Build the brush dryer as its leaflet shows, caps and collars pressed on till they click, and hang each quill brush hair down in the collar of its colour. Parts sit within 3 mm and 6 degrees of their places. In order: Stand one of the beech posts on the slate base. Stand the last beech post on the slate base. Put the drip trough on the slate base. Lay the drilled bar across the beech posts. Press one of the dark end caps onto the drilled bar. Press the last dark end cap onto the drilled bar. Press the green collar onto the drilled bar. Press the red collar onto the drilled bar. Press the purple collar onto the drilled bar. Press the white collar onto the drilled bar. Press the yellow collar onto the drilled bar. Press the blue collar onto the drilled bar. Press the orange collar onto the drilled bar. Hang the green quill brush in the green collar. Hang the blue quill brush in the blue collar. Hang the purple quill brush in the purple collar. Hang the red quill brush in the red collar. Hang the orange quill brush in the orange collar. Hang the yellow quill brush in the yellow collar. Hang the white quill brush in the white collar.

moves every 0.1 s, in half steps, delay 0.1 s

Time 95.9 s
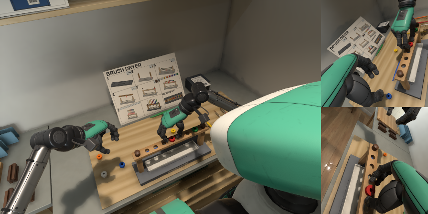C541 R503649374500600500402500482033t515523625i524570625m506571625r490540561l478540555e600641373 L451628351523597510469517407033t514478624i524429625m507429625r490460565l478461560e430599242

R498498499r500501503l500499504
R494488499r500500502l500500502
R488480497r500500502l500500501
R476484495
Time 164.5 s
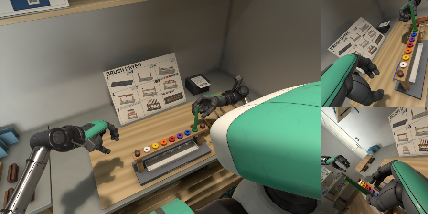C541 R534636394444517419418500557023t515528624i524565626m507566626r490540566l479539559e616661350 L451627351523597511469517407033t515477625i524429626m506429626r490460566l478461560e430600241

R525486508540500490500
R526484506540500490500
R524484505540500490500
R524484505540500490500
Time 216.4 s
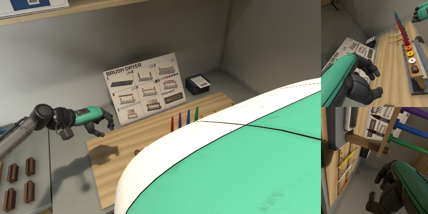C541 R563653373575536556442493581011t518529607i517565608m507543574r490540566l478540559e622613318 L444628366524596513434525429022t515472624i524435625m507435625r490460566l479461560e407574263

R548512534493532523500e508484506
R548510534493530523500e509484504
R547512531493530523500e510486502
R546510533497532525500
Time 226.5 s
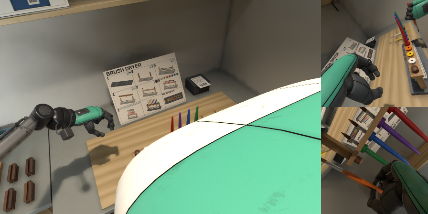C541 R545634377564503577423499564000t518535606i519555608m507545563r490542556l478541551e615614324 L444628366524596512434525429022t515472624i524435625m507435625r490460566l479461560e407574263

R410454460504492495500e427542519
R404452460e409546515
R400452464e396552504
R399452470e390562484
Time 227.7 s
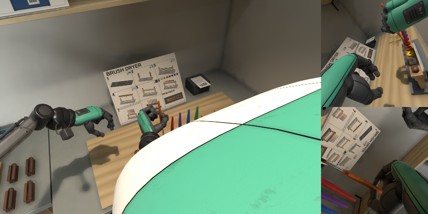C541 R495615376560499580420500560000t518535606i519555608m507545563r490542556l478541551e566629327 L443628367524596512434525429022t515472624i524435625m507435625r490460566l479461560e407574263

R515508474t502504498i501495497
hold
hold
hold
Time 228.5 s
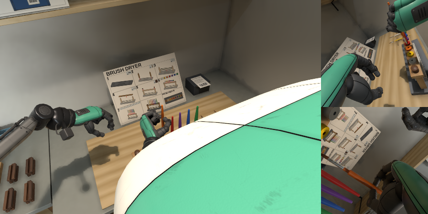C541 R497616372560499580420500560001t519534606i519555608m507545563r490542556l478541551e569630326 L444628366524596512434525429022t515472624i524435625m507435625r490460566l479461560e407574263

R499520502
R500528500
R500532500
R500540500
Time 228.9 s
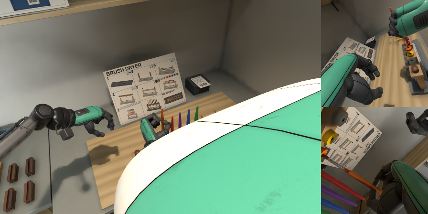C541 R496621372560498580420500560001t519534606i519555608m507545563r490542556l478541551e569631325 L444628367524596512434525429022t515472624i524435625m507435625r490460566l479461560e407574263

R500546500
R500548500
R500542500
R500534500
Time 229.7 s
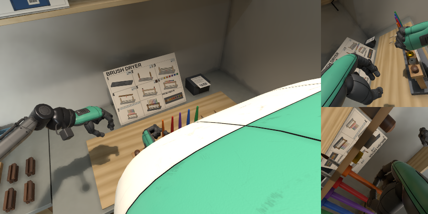C541 R496634372559498580420499559001t519534606i519555608m507545563r490542556l478541551e571634321 L444628366524596513434525429022t515472624i524435625m507435625r490460566l479461560e407574263

hold
Rt500503499i500497498
R500500500t500501499i500499499
R500498500t500499500i500501500
hold
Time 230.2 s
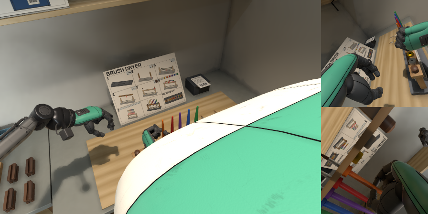C541 R496634372559498580420500559001t518534606i519556608m507545563r490542556l478541551e571634321 L444628366524596513434525429022t515472624i524435625m507435625r490460566l479461560e407574263

R499498497t500497501i500501500
R489498486497502501500t501497501i500502500e487498500
R480494473497504501500t500494500i499508500m500500502r500499501l500499501
R480470473494510504500t500496500m500499506r501497503
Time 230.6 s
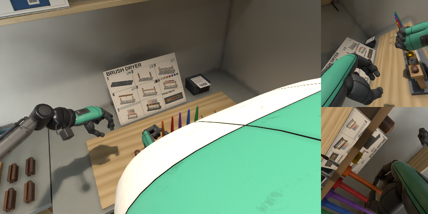C541 R496634371560499580420500560005t518531607i519557608m507545563r490542556l478541551e570634321 L444628367524596512434525429022t515472624i524435625m507435625r490460566l479461560e407574263

R484446482489518506500t499499499r500498506l500499504
R495418496484526510500m499500506
R506408505482530511500m499500506r500500503l501499506
R523410517481532513500t500501500r500500502
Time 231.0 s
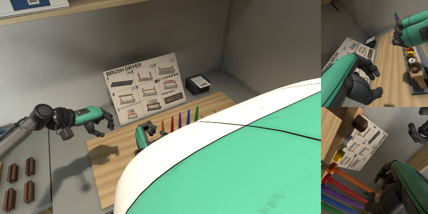C541 R493624367569507573427501569011t518529606i518565608m507544569r490540561l478540554e559633320 L444628366524596513434525429022t515472624i524435625m507435625r490460566l479461560e407574263

R537424529481534513500m500500503r500500502l501499504
R552448540482534514500r500500502e469488501
R561472549483534517500r500500502
R564488552485534517500r500500502
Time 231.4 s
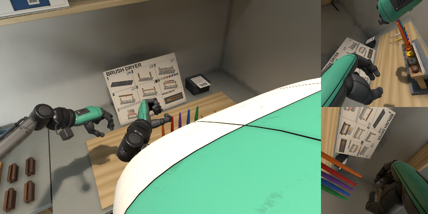C541 R500610372582523553445506583010t518529606i518565608m506544574r490540564l479539559e550629322 L444628366524596513434525429022t515472624i524435625m507435625r490460566l479461560e407574263

R564494552487534518500e490494502
R562496551487532518500e486496496
R561496549489532519500e483494499
R559494548491532520500e482488505
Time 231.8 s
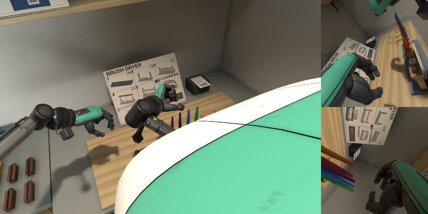C541 R514609382588538528466510593010t518529606i518565608m506544574r490540566l479539559e547628322 L444628367524596513434525429022t515472624i524435625m507435625r490460566l479461560e407574263

R559496548491532520500e482484509
R559496548492532521500e485480513
R560496546494534522500e487476518
R560496546496534522500e490474522
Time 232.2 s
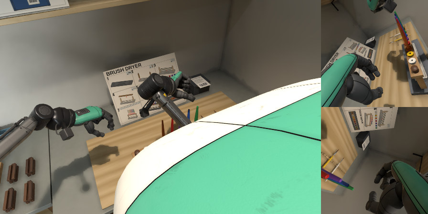C541 R526609390585552505487513598010t518529606i518565608m506544574r490540566l479539559e544624324 L444628366524596513434525429022t515472624i524435625m507435625r490460566l479461560e407574263

R558496545496532522500e493472525
R560496546498532523500e498470528
R561496544499532522500e502468529
R561500544501532522500e510468531
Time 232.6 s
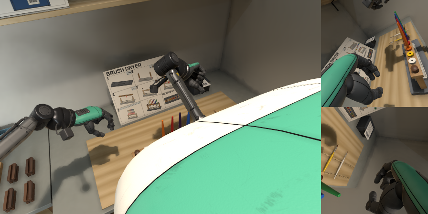C541 R538609399574565483508516598010t518529606i518565608m506544574r490540566l479539559e542618329 L444628366524596513434525429022t515472624i524435625m507435625r490460566l479461560e407574263

R557510542502532523500e514472531
R551526537504532524500
R544544529505532522500
R534554522505534522500
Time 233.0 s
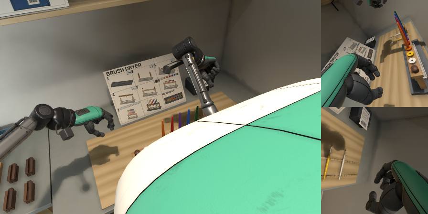C541 R549612407556576468528519594010t518529606i518565608m506544574r490540566l479539559e544612335 L444628366524596513434525429022t515472624i524435625m507435625r490460566l479461560e407574263

R527560517508534521500
R523564513510532522500
R522570510510532520500e516518494
R518570508510532520500e516518494
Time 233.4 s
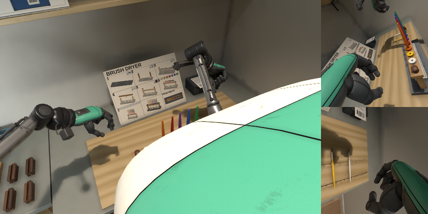C541 R554624411535585461547521586010t518529606i518565608m506544574r490540566l479539559e546613335 L444628367524596513434525429022t515472624i524435625m507435625r490460566l479461560e407574263

R516572508511534518500
R513574506513534519500
R512576503515534520500
R511578501516532518500e516534479
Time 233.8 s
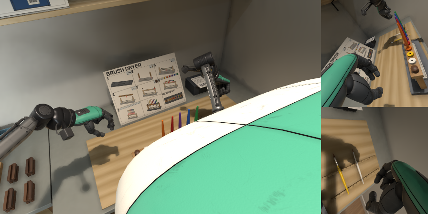C541 R556639413513591462563522574010t518529606i518565608m506544574r490540566l479539559e548617334 L444628367524596513434525429022t515472624i524435625m507435625r490460566l479461560e407574263

R511582501517532517500e520536476
R511586501517532515500e513534473
R507590499519534516500e514534469
R505596498520534514500e520536467
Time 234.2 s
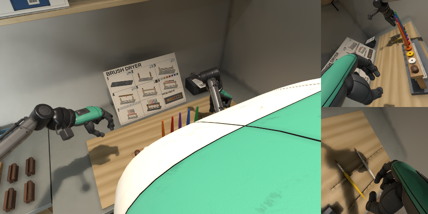C541 R558657413494596472576523561010t518529606i518565608m506544574r490540566l479539559e551623329 L444628366524596512434525429022t515472624i524435625m507435625r490460566l479461560e407574263

R505598498519532511500e525534470
R504586497515526509500e531530477
R501568498511518505500e534522485
R501538498505508503500e523512493
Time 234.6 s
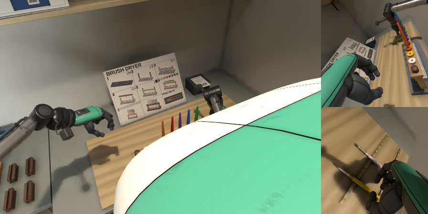C541 R558676413481597487586523546010t518529606i518565608m506544574r490540566l479539559e556630323 L444628366524596513434525429022t515472624i524435625m507435625r490460566l479461560e407574263

hold
R500498500502500501500
R500498500
R500502500
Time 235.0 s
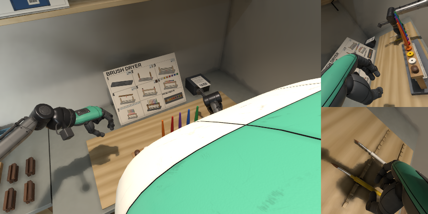C541 R558681413479597490587523543010t518529606i518565608m506544574r490540566l479539559e559631322 L444628367524596513434525429022t515472624i524435625m507435625r490460566l479461560e407574263

R500514500502500501500e511502501
R500526500502502501500e521504499
R500532500e520504500
R500528500e515502500
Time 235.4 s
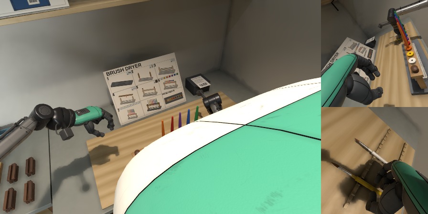C541 R558684413479597491587523543010t518529606i518565608m506544574r490540566l479539559e561632322 L444628366524596513434525429022t515472624i524435625m507435625r490460566l479461560e407574263

R500516500
hold
hold
hold
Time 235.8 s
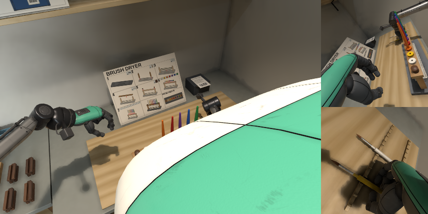C541 R558688413479597491588523542010t518529606i518565608m506544574r490540566l479539559e563632323 L444628366524596513434525429022t515472624i524435625m507435625r490460566l479461560e407574263

Rt500505500i500494499
hold
hold
Ri501495500
hold
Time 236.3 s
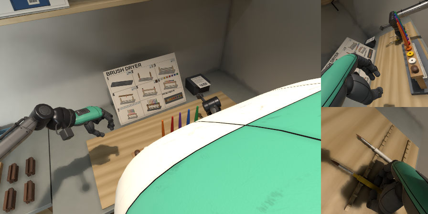C541 R558688413479597491588523542003t518534606i518560608m506544574r490540566l479539559e563632323 L444628367524596512434525429022t515472624i524435625m507435625r490460566l479461560e407574263

Rt500501500i501495500
Rt500499499i500499499
Rt500502498i500498498m500500498r500500499l500500499
Rt500504498i500497498m500500497r500500497l501500497
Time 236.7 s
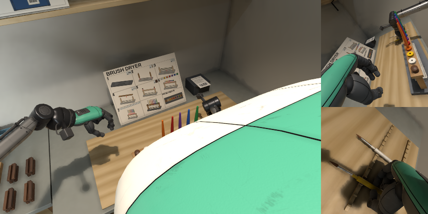C541 R558688413479597491588523542001t518534607i519556608m506544574r490540566l479539559e563632323 L444628366524596513434525429022t515472624i524435625m507435625r490460566l479461560e407574263

Rm500500497
R500496500t500504499i500496499m500500497r500500497
R500488500m500500497r500500497l501500497
R500480500t501504498i501496498m500500497e513502500
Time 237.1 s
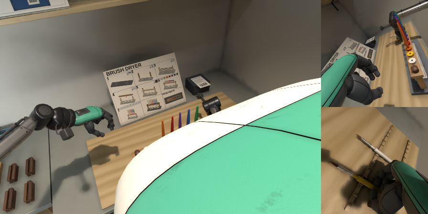C541 R558687413479597491588523542000t518535606i519556607m506544571r490540563l479539557e563632323 L444628367524596512434525429022t515472624i524435625m507435625r490460566l479461560e407574263

R501478498t501505498i501495498m500500497r500500497e517502501
R501486498m500500497r500501497l500500498e515500500
R500492500500500500500
R500498500m500500497r500501498l500501498
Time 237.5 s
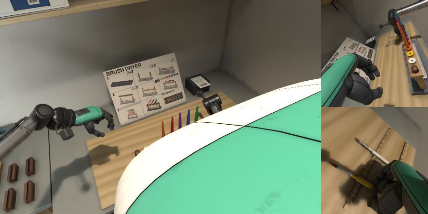C541 R558684413479597491588523542000t518535606i519555608m506544567r490540559l479539554e565632323 L444628366524596512434525429022t515472624i524435625m507435625r490460566l479461560e407574263

hold
hold
Rm500501498r499501499l500501499
R500494500500498500500
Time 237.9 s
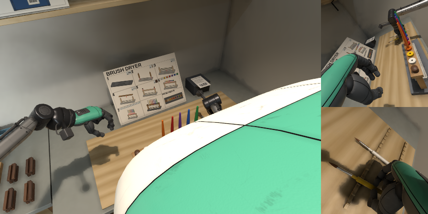C541 R558684413479597491588523542000t518535606i519555608m506544564r490541557l479540552e566632323 L444628367524596512434525429022t515472624i524435625m507435625r490460566l479461560e407574263

R499470502495490497500e515492511
R499442502490482493500r500502499l500501499e520484523
R496422503485474491500e515478529
R493420501481468489500e503474530
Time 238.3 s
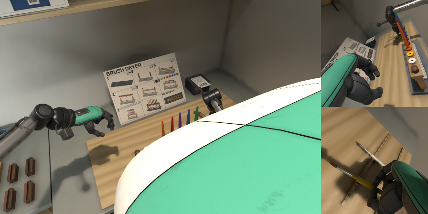C541 R558676414483598486585522549000t518535606i519555608m506545562r490542556l478541551e568631325 L444628367524596512434525429022t515472624i524435625m507435625r490460566l479461560e407574263

R491420500482466487500e493472530
R489422499483466485500e491472529
R488428497483466485500
R488432497483466483500
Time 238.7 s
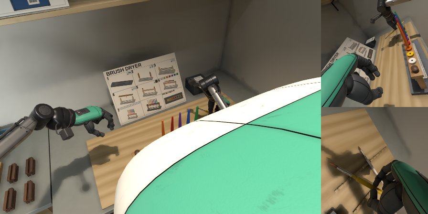C541 R557660413498596471573521565000t518535606i519555608m506545562r490543556l478542551e567625331 L444628367524596513434525429022t515472624i524435625m507435625r490460566l479461560e407574263

R486434498483466483500
R482436496486468482500
R481440493487468481500
R480440491490466480500
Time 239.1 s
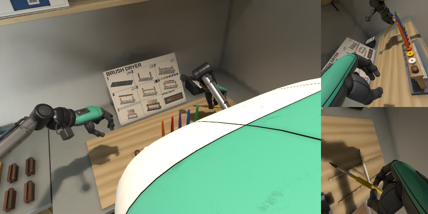C541 R554646412517591463559521578000t518535606i519555608m506545562r490543556l478542551e566620336 L444628367524596512434525429022t515472624i524435625m507435625r490460566l479461560e407574263

R478442490490466480500e473488505
R476444491490468480500e452494495
R471450486492468479500e448500489
R469450486495466478500e457502489
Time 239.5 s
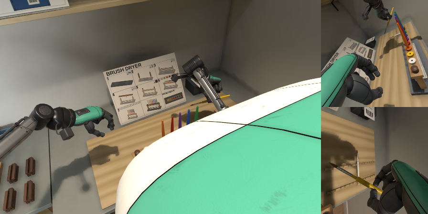C541 R550635410539584463542520589000t518535606i519555608m506545562r490543556l478542551e561617337 L444628367524596512434525429022t515472624i524435625m507435625r490460566l479461560e407574263

R467452485495466478500e466502488
R466454484495466478500e472502489
R463458480498466477500e478506490
R459462479498468477500e485508489
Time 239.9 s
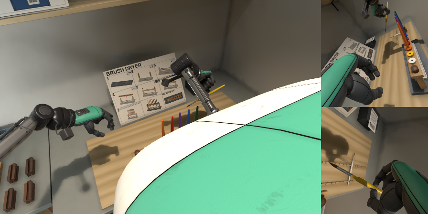C541 R544624407559576473522517596000t518535606i519555608m506545562r490543556l478542551e554618335 L444628366524596512434525429022t515472624i524435625m507435625r490460566l479461560e407574263

R456468475500468476500e490508489
R455470474502468477500
R453474473504466478500
R451480473504466478500
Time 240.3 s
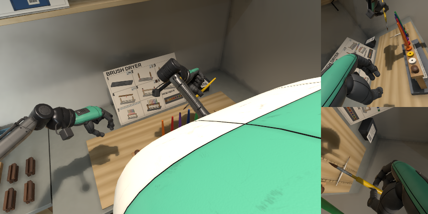C541 R536617403576564489502514599000t518535606i519555608m506545562r490543556l478542551e551620332 L444628367524596512434525429022t515472624i524435625m507435625r490460566l479461560e407574263

R449484472504468478500
R447490471506468478500
R446494468508468479500
R446498468509466480500
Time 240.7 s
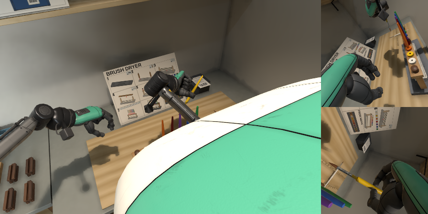C541 R525614398585552511480512597000t518535606i519555608m506545562r490543556l478542551e551622330 L444628367524596512434525429022t515472624i524435625m507435625r490460566l479461560e407574263

R446502468509468480500
R446502468511468481500
R447504466513468482500
R447504466515466483500
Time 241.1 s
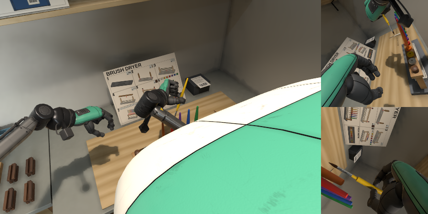C541 R514613392586538535459509591000t518535606i519555608m506545562r490543556l478542551e552626326 L444628366524596512434525429022t515472624i524435625m507435625r490460566l479461560e407574263

R445506466515466483500
R442506464516466485500
R440508463516468485500
R441510461518468486500
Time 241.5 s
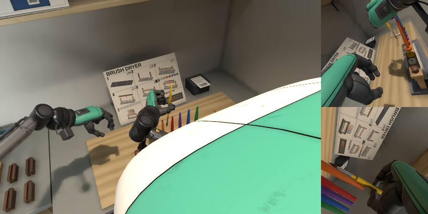C541 R502614386578523558439505579000t518535606i519555608m506545562r490543556l478542551e555629323 L444628366524596512434525429022t515472624i524435625m507435625r490460566l479461560e407574263

R440512459519468487500e514508498
R441516457518466489500
R451524455518468491500
R467530453517472492500
